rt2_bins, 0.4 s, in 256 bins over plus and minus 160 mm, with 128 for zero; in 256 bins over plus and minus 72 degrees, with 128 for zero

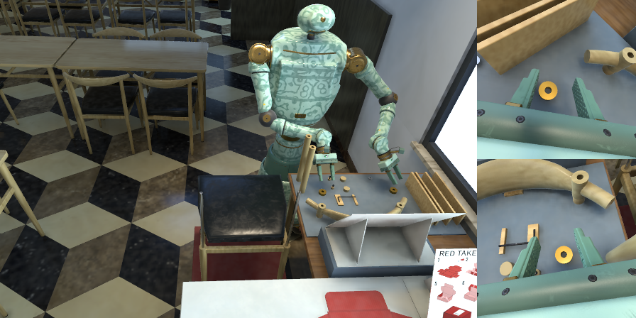R 452 118 864, 74 11 -66, 16 -99 1, 51. L 417 488 845, 54 51 -67, 69 -73 0, 51. Base. Camera 1650 -360 1976, -76 2 -65, -1 100 5

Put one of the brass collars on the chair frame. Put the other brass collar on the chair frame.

0 125 129 103 128 128 128 137 126 134 115 128 128 128 138 128 128 128
